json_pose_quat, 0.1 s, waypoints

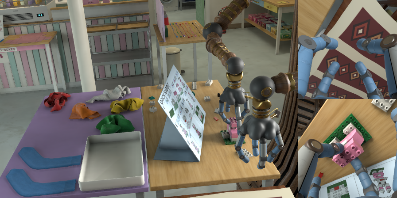R 421 281 100, 0 -2 -100, 100 -3 0, 26, tips 0 -23 178, 115 0 177, 0 22 178, -116 0 177. L 449 693 159, 0 0 -100, -99 15 0, 60, tips 0 40 179, 40 0 179, 0 -40 179, -40 0 179. Base. Camera 858 1739 909, -2 -91 -41, -99 6 -8
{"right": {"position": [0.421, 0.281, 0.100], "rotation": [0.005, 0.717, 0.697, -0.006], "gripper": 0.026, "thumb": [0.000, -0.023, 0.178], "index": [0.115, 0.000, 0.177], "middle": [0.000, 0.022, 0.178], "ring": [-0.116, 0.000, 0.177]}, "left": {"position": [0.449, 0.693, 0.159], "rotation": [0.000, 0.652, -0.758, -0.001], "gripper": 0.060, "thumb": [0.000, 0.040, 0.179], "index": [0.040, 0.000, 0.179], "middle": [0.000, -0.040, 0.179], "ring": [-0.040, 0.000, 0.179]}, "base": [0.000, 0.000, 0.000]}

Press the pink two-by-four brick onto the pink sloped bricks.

{"right": {"position": [0.423, 0.285, 0.094], "rotation": [0.003, 0.719, 0.695, 0.001], "gripper": 0.011, "thumb": [0.000, -0.012, 0.172], "middle": [0.000, 0.006, 0.170], "ring": [-0.115, 0.000, 0.177]}, "left": {"position": [0.449, 0.693, 0.160], "rotation": [-0.002, 0.651, -0.760, -0.001], "gripper": 0.061}}
